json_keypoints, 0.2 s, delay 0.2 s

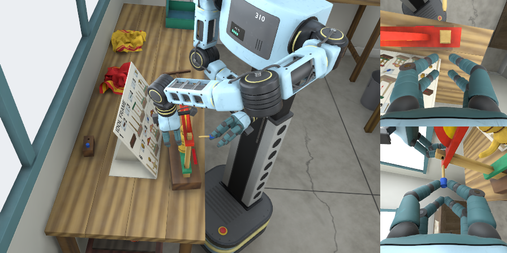R 289 100 246, 98 3 -20, -18 -29 -94, 8, tips 19 -12 131, 19 13 131, -19 7 131, -19 -4 131. L 409 13 244, -15 9 -98, 53 85 -1, 18, tips 19 17 131, 19 -17 131, -19 -17 131, -19 17 131. Base. Camera 897 617 1098, -48 -52 -71, -78 62 7
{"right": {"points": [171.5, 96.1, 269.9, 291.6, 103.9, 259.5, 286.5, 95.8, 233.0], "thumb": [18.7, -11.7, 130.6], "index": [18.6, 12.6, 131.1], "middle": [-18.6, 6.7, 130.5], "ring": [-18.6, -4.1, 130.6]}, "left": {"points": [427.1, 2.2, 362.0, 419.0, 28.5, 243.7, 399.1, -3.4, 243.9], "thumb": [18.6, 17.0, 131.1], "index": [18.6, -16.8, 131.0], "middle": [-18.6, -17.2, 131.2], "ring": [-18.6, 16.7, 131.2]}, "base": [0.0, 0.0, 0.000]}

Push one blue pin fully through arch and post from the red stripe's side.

{"right": {"points": [182.8, 91.0, 272.2, 302.0, 97.7, 256.6, 298.2, 92.0, 237.8], "thumb": [18.7, -1.5, 126.2], "index": [18.6, -4.9, 123.2], "middle": [-18.6, -7.6, 123.0], "ring": [-18.6, 11.0, 122.2]}, "left": {"points": [425.3, 4.0, 361.4, 417.2, 30.5, 243.1, 397.3, -1.5, 243.3], "thumb": [18.6, 17.2, 131.1], "index": [18.6, -16.6, 131.5], "middle": [-18.6, -17.3, 131.6], "ring": [-18.6, 17.5, 131.4]}, "base": [0.1, -0.1, 0.000]}
